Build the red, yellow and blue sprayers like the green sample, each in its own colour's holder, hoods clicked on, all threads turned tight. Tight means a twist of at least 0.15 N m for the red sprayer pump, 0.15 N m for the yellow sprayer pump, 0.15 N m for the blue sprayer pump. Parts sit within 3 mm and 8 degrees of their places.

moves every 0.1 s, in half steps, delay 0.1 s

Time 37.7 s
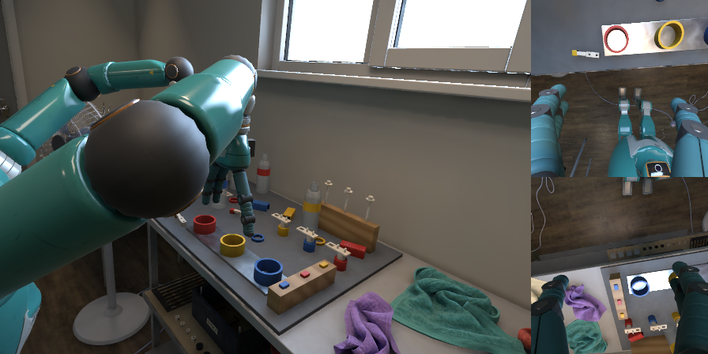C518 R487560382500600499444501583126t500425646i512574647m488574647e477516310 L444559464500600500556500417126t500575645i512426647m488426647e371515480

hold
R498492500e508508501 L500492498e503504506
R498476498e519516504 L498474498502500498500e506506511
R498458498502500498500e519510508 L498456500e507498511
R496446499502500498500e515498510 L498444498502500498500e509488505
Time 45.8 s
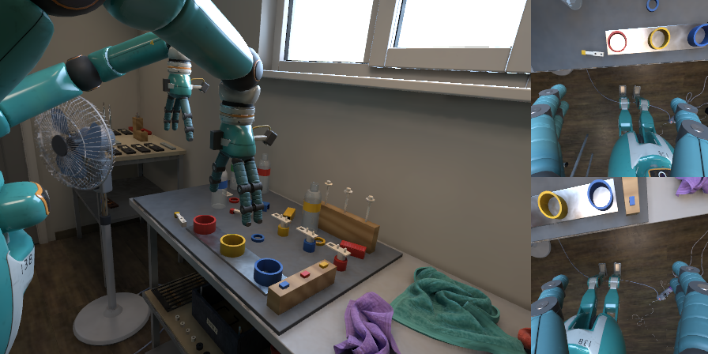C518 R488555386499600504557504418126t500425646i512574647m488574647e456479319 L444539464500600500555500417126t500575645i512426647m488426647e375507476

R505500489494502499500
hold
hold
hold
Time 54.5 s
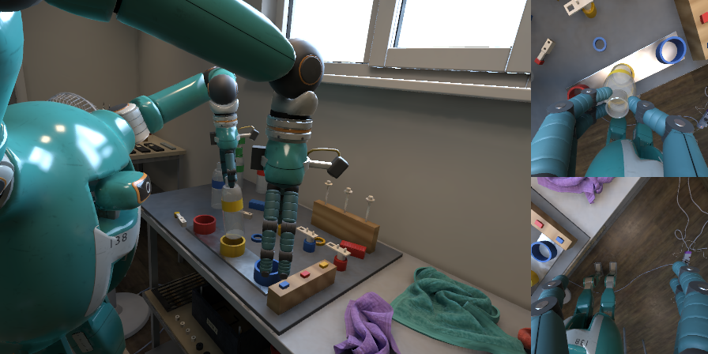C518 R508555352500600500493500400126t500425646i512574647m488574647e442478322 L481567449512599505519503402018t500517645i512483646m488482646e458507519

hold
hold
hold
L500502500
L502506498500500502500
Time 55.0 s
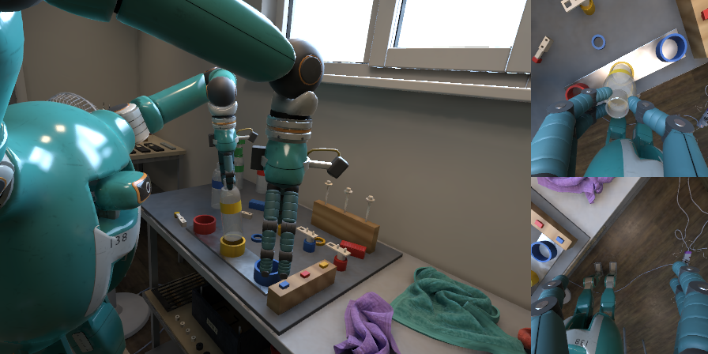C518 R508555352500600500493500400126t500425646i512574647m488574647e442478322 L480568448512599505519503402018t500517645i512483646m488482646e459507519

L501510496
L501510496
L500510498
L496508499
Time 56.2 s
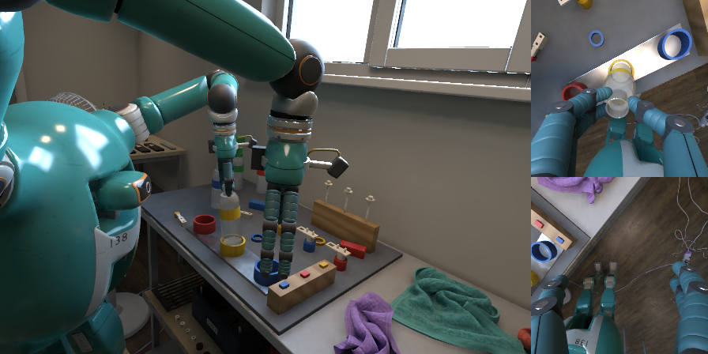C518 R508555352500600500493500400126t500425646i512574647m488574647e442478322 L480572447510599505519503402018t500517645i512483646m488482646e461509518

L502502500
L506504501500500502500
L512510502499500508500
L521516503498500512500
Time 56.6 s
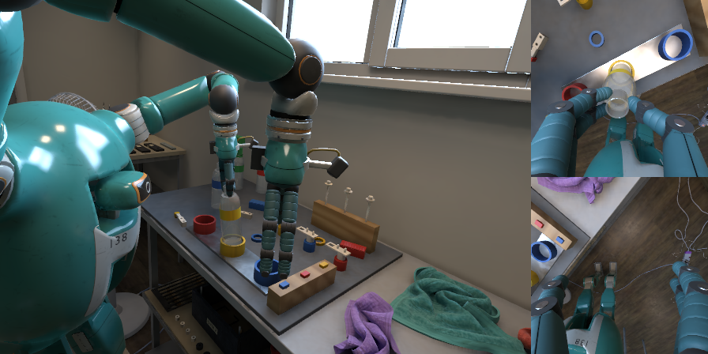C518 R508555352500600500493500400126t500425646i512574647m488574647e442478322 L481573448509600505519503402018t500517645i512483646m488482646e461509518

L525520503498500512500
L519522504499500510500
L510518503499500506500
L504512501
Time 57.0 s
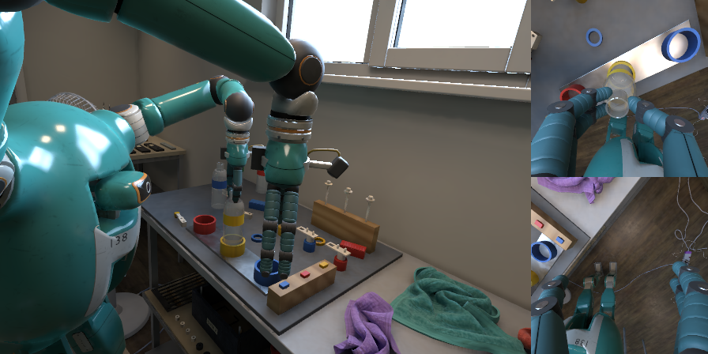C518 R508555352500600500493500400126t500425646i512574647m488574647e442478322 L485578448500600504519504402018t500517645i512483646m488482646e463513518

L502506500t500494498i500505498m500506498
Lt500499500i500501500m500501500
Lt500501500i500499500m500499500
Lt500502500i500497500m500497500
Lt500503500i500496500m500496500
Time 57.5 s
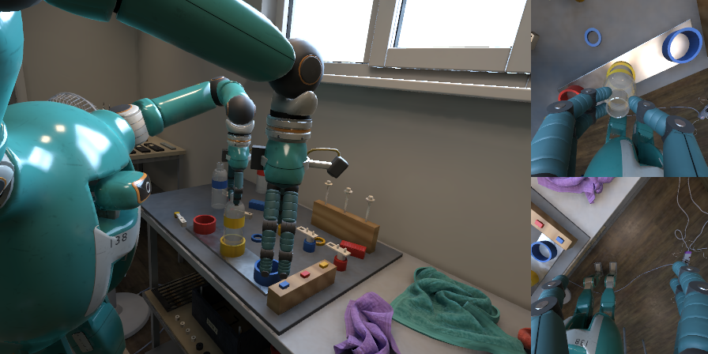C518 R508555352500600500493500400126t500425646i512574647m488574647e442478322 L485579448500600503519503402021t500519646i512482647m488481647e463514518

Lt500506500i500494500m500494500
Li500494500
Lt500504500i500496500m500497500
hold
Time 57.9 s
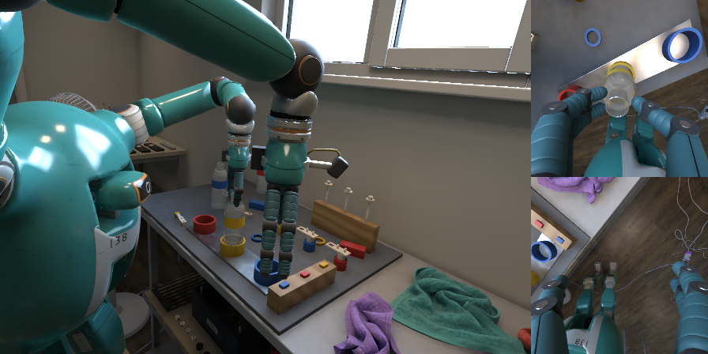C518 R508555352500600500493500400126t500425646i512574647m488574647e442478322 L485579448500600503519503402032t500525646i512476647m488475647e463514518

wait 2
L500498500
L500492500
L500478500
L501464508500496502500
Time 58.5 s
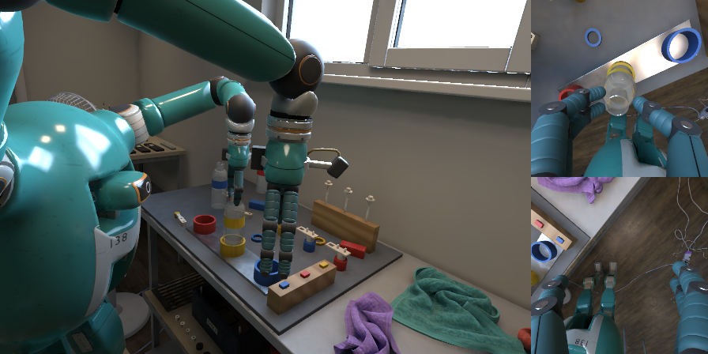C518 R508555352500600500493500400126t500425646i512574647m488574647e442478322 L485578448500600503519503402034t500526646i512475647m488475647e463514518

L503454522500492502500
L506460546500484500500e462482531
L512478577500470500500
L517490603500460500500
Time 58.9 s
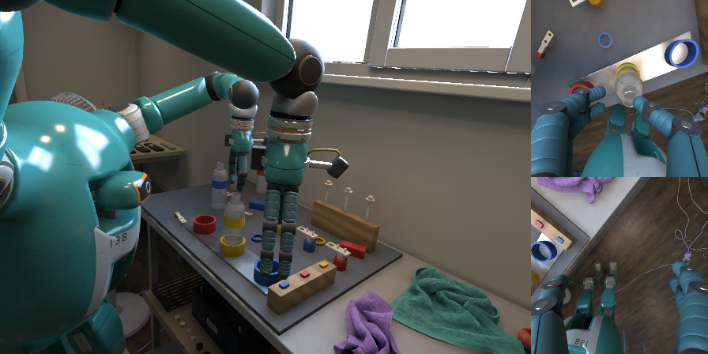C518 R508555352500600500493500400126t500425646i512574647m488574647e442478322 L486570454499600503525503403034t500526646i512475647m488475647e458511521

L519502613500458500500
L519502617500458500500
L517502617500456500500
L517502617502454500500
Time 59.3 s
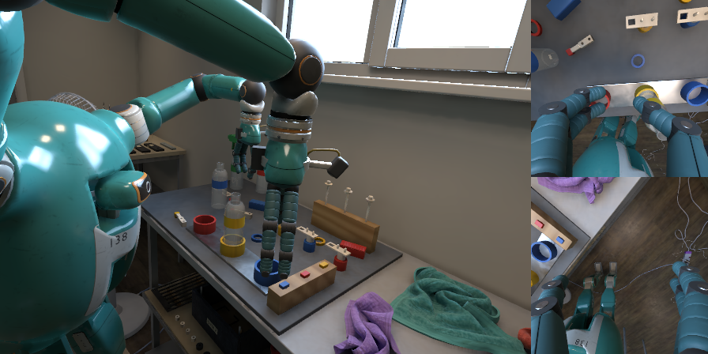C518 R508555352500600500493500400126t500425646i512574647m488574647e442478322 L491569481498600502557503418034t500526646i512475647m488475647e443513534

L519504615502456500500
L521504616502456500500
L519502618500456500500
L519502617500456498500
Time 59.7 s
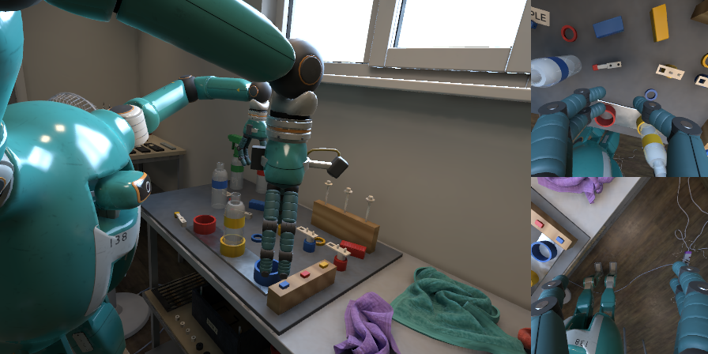C518 R508555352500600500493500400126t500425646i512574647m488574647e442478322 L495569507497600501582503443034t500526646i512475647m488475647e431515541

L519502617502456498500
L519502617502456500500
L521502616502456500500
L521502616502456500500e511498494
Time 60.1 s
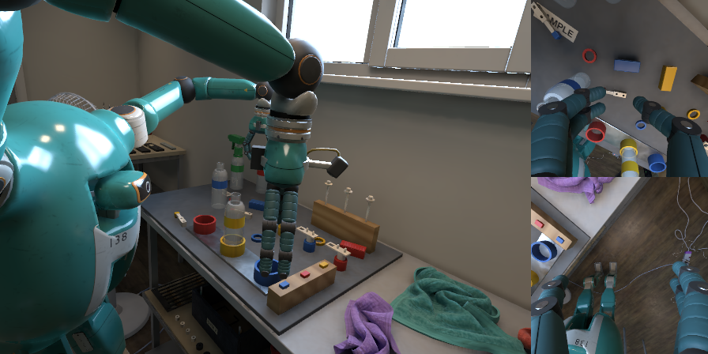C518 R508555352500600500493500400126t500425646i512574647m488574647e442478322 L499570533497600500596503473034t500526646i512475647m488475647e426517543

L519502617502456500500
L521500614502456498500
L519504613500458500500
L519504602500462500500
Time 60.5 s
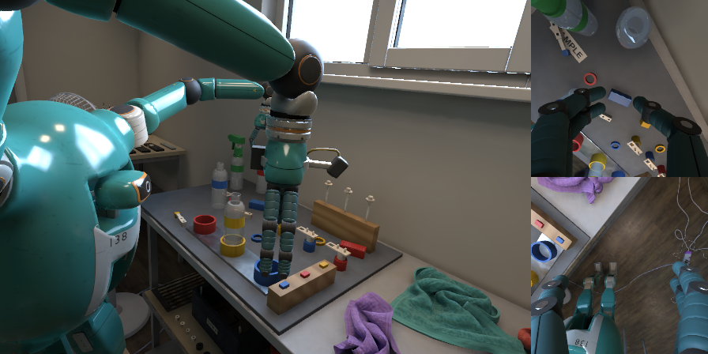C518 R508555352500600500493500400126t500425646i512574647m488574647e442478322 L503570559497600499600503507034t500526646i512475647m488475647e431518542

L517508583502468500500
L515510567502474500500
L510512547502482500500
L506514528502490500500
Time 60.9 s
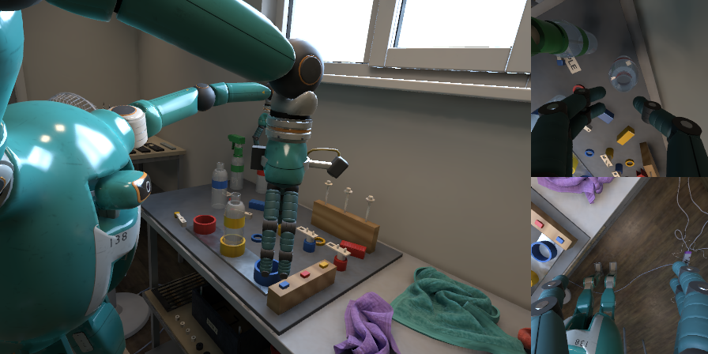C518 R508555352500600500493500400126t500425646i512574647m488574647e442478322 L506572576497600498596504529034t500526646i512475647m488475647e444522537

L504510512
L502504504
hold
hold
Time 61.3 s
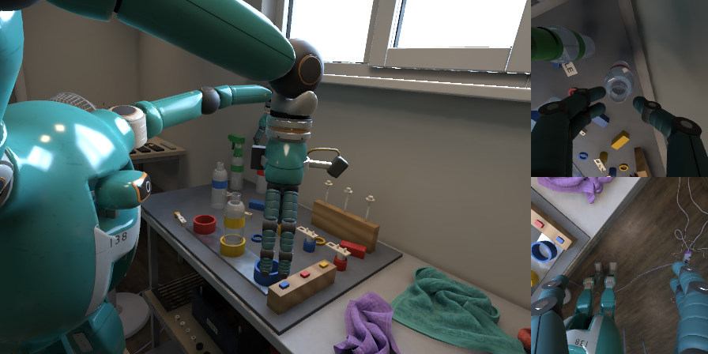C518 R508555352500600500493500400126t500425646i512574647m488574647e442478322 L506574579497600499595503532034t500526646i512475647m488475647e449524534

Lt500499500i500501500m500501500
L498506502t500497500i500502500m500502500
L498512502t500493498i500505499m500505499
L498524502t500497500i500502500m500502500
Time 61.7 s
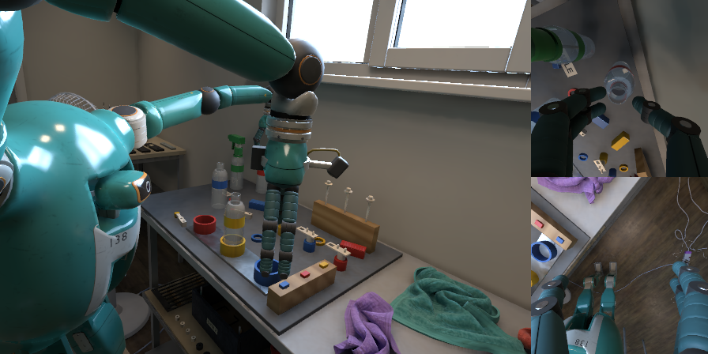C518 R508555352500600500493500400126t500425646i512574647m488574647e442478322 L506575579497600499595503532032t500524645i512476647m488476647e449524535

L499530504t500501500
L498526502
L500516500t500497500i500504500m500504500
L500508500i500505500m500505500
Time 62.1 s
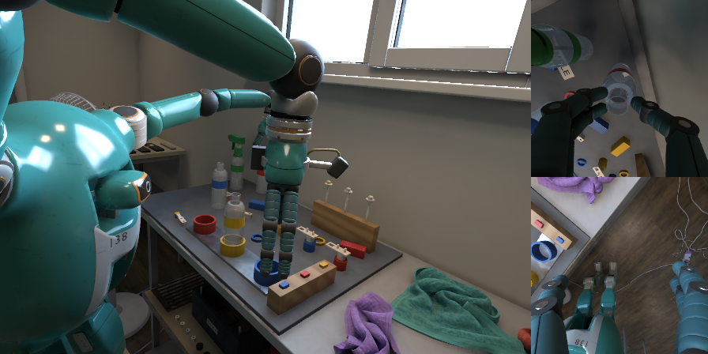C518 R508555352500600500493500400126t500425646i512574647m488574647e442478322 L506580580497600499595503532029t500523645i512478646m488477647e447526536

Lm500505500
Lt500496500i500505500m500505500
Lt500501500i500505500m500499500
Lt500499500i500501500m500501500
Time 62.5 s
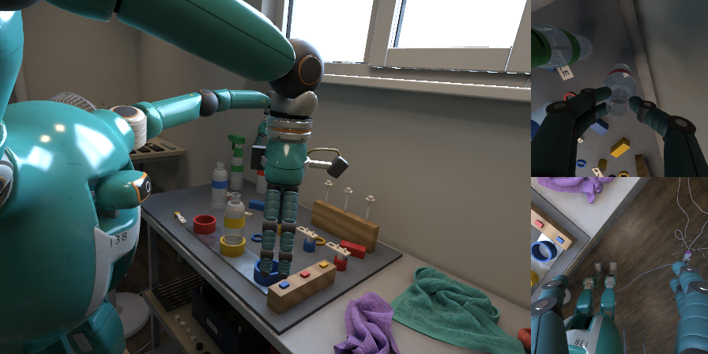C518 R508555352500600500493500400126t500425646i512574647m488574647e442478322 L506581580497600499595503532021t500520646i512482647m488481647e447526536

Lt500494498i500503498m500505498
Lt500489496i500505497m500508497
Lt500492497i500505498m500506498
Lt500492497i500506498m500507498
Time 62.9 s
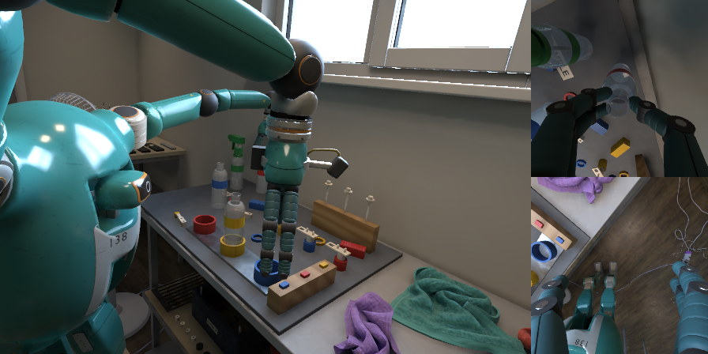C518 R508555352500600500493500400126t500425646i512574647m488574647e442478322 L506581580497600499595503532019t500519645i512483646m488482646e447526536

L500500500t500492497
hold
Lt500491497
L500498500i500507498m500508498
L499488496
L501474490t500491497m500508497
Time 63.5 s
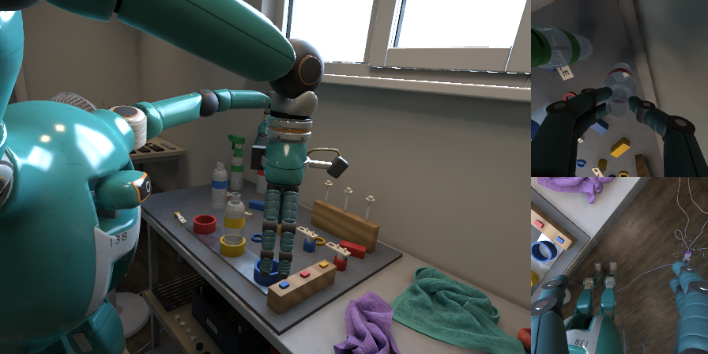C518 R508555352500600500493500400126t500425646i512574647m488574647e442478322 L506581580497600499595503532019t500518645i512483646m488482647e447526536

L498454468t500490497e473464508
L497440444i500507498m500508497
L496432420t500490496
L496430404i500508497m500509497
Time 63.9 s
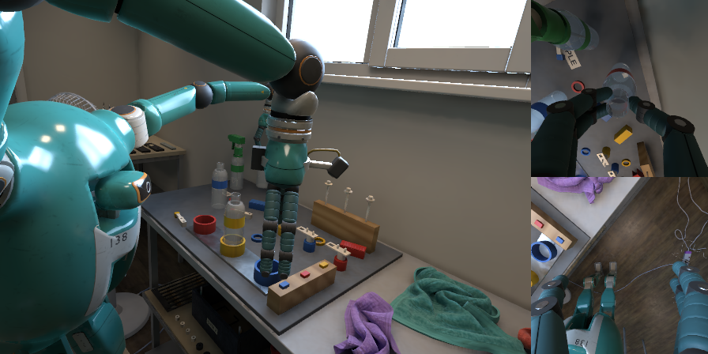C518 R508555352500600500493500400126t500425646i512574647m488574647e442478322 L506570571497600499595503532019t500518645i512483646m488482646e442520538

L497430400500500500500t500489496
L497432400i500509497
L497432400
L497432400
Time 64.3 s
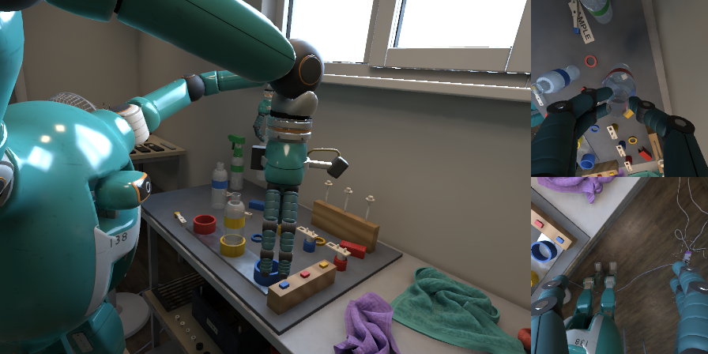C518 R508555352500600500493500400126t500425646i512574647m488574647e442478322 L505556551498600500595502532018t500518645i512484646m488483646e434514539

L497432400
L497432402
L497430400e521472475
L497432402e524464471
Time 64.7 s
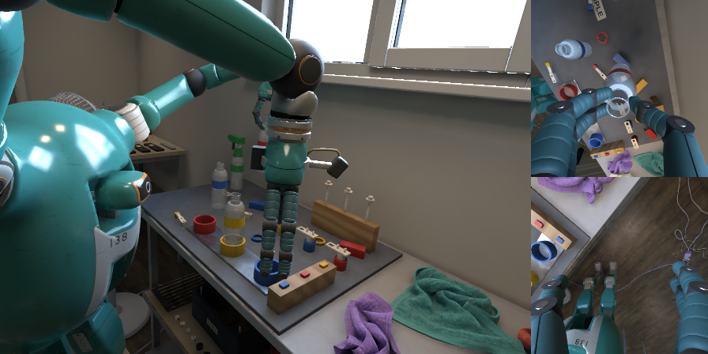C518 R508555352500600500493500400126t500425646i512574647m488574647e442478322 L504539526498600499595502532018t500518645i512484646m488483646e436510537

L496434404e524458467
Re497496504 L496438410e519452461
L499456434
L501476460
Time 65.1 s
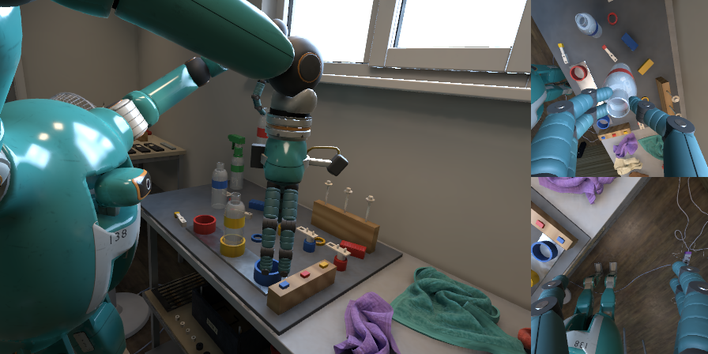C518 R508554352500600500494500400126t500425646i512574647m488574647e442477322 L504525506498600499595502532018t500518645i512484646m488483646e441501529

Re500502500 L502486482e500484488
hold
hold
hold
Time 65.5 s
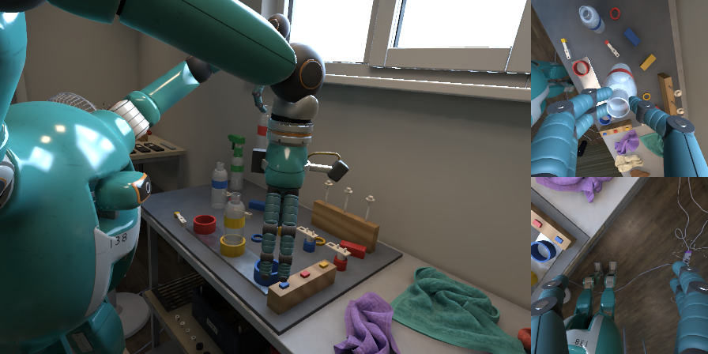C518 R508555352500600500493500400126t500425646i512574647m488574647e443478322 L504523502497600499595503532018t500518645i512484646m488483646e442497526

hold
hold
L502504500
hold
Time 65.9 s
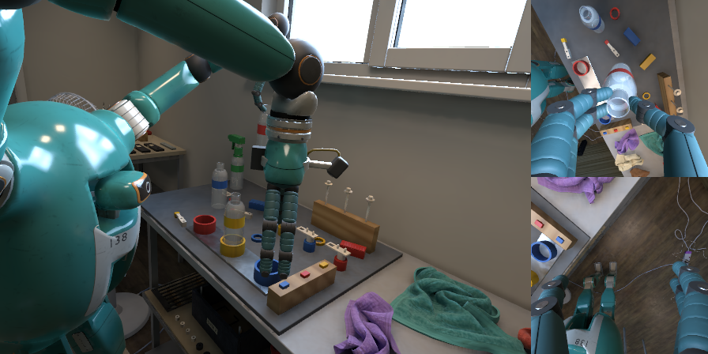C518 R508555352500600500493500400126t500425646i512574647m488574647e442478322 L504522502497600499595503532018t500518645i512484646m488483646e442497526

hold
hold
B500499502
B500498509
B501496518
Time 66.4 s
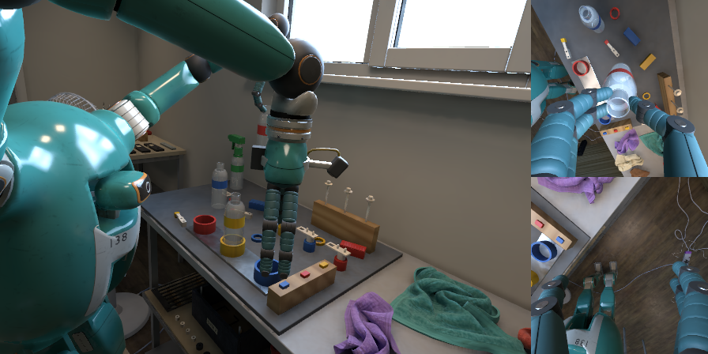C518 R508555352500600500493500400126t500425646i512574647m488574647e442478322 L504523502497600499595503532018t500518645i512484646m488483646e442497527

B502494528
B502493536
B503491545
B503489553
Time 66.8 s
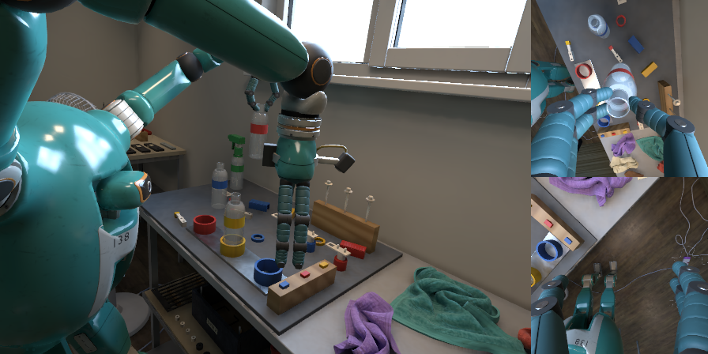C518 R513555359500600500501500400126t500425646i512574647m488574647e449478324 L497523508498600499592503540018t500518645i512484646m488483646e433497528

B504488560
B504487565
B505485570
B505484574
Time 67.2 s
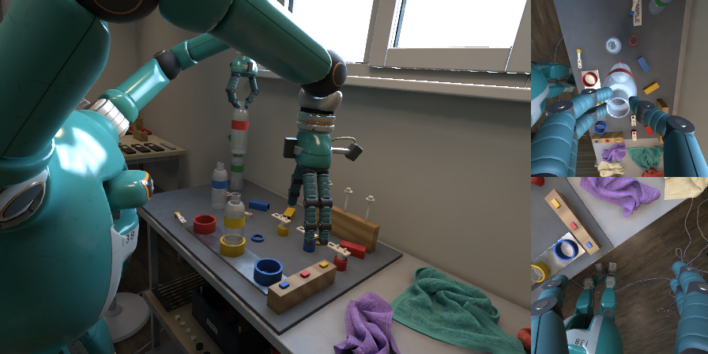C518 R521555376500600500519500402126t500425646i512574647m488574647e465478331 L479523520498600498583503555018t500518645i512484646m488483646e413497528

B505484578
B506484579
B506484580
B505484579
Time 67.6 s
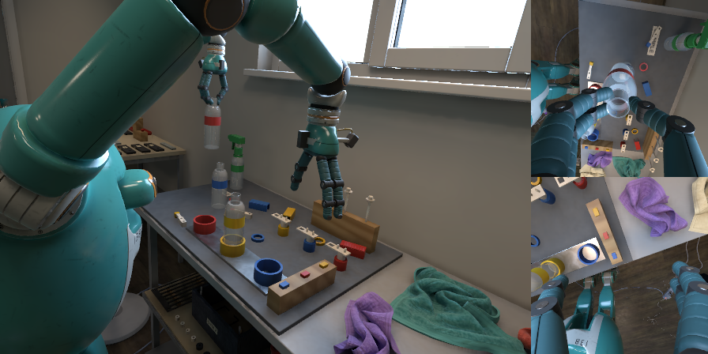C518 R528555400500600500542500409126t500425646i512574647m488574647e484478343 L453523530499600498568503573018t500518645i512484646m488483646e387497522

B505484578
B505484576
B505485571
B505487566
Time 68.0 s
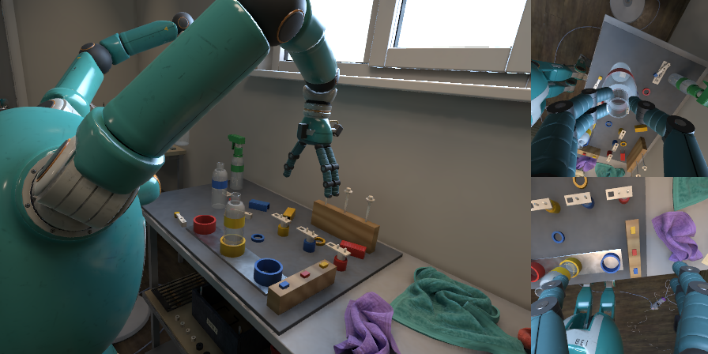C518 R529555426500600500562500422126t500425646i512574647m488574647e500478360 L425523534499600497548503587018t500518645i512484646m488483646e362497511

L500502502500500502500 B504488560
B503489555
B503490547
L500498498 B502492539
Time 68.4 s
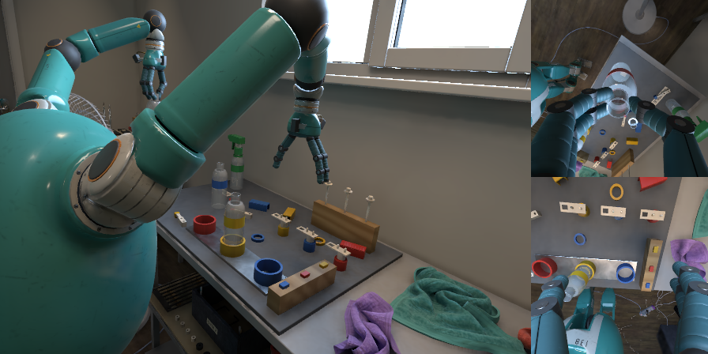C518 R525555446500600500576500435126t500425646i512574647m488574647e509478376 L402523533499600497531503595018t500518645i512484646m488483646e346497498

B502494530
B501496520
B501498511
hold
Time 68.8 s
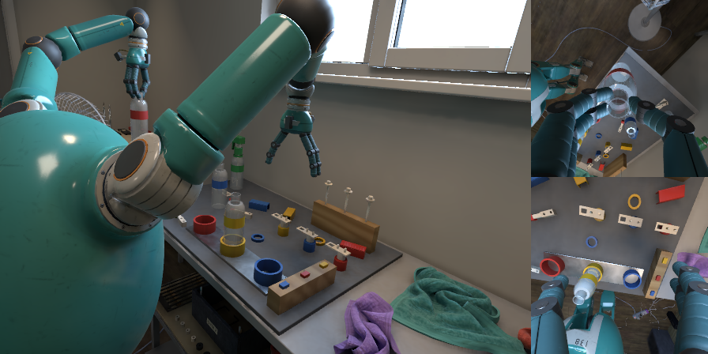C518 R522555455500600500582500442126t500425646i512574647m488574647e512478384 L392523530499600497522503597018t500518645i512484646m488483646e338497490

hold
hold
hold
R508512503t500503500i500497500m500497500e513512504 L511506491500504500500
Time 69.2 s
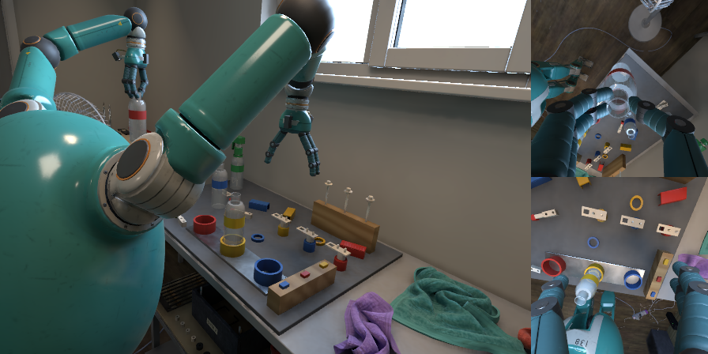C518 R521555457500600500582500443126t500425646i512574647m488574647e513478385 L390523530499600497521503598018t500518645i512484646m488483646e338497490

R517528510t500512500i500488500m500489500e525526509 L525516479500510502500
R533554518m500488500e545550518 L550528463502520502500
R545574524t500510499i500489499m500489499e554570525 L568538451502528502500t500488495e504502501
R554584527t500507499i500490499m500490499e552576530 L577544442502532502500e521496509
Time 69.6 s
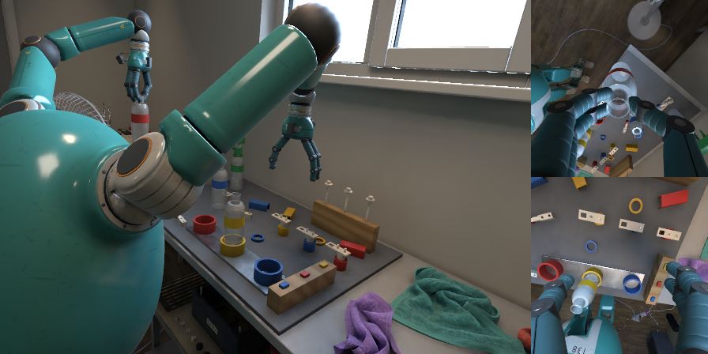C518 R525561459500600500582500443112t500435646i512564647m488564647e518484387 L396526526498600498529502596018t500518645i512484646m488483646e338497490

R556582529t500506500i500489500m500489500e535566534 L581542437502534502500
R554598527498500498500t500506500i500488500m500488500 L581552437502534504500
R555580533t500506500i500487500m500487500 L581540437504534501500
R552586532t500507500i500488500m500488500 L581546437502534502500
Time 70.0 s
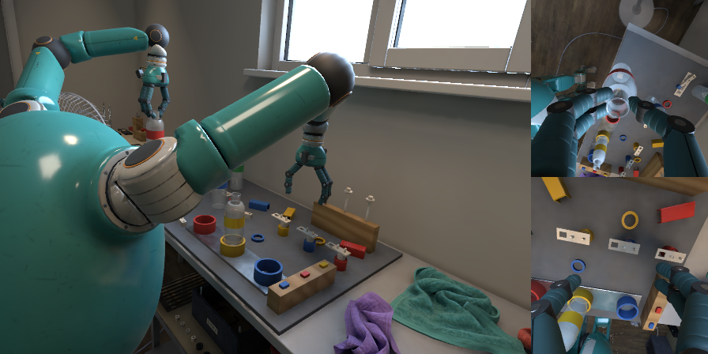C518 R536578464500600499582499443094t500442645i512553646m488553647e526499395 L411536514495600500549502587018t500518645i512484646m488482646e345496492

R552590528t500508500i500488500m500488500 L581548439500532502500
R547582524t500509500i500490500m500490500 L581546439500532502500
R539572521t500509500i500495500m500495500 L581546437502534502500e577496506
R524552513t500509500i500496500m500496500 L581548437502534502500e583496501
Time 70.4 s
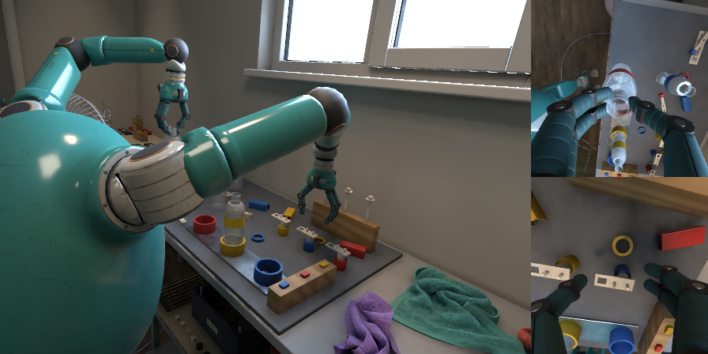C518 R548599471501600498582499443068t500452646i512537647m488537647e528515405 L431547498494600504572501569018t500518645i512484646m488482646e360496495

R511530505t500509500 L579546437502534502500e586498497
R502510502t500503500i500496500m500496500 L579546437502534502500
R500504500t500516497i500486497m500486497 L579546439502532502500
Rt500502500i500499500m500499500 L572546446502530502500
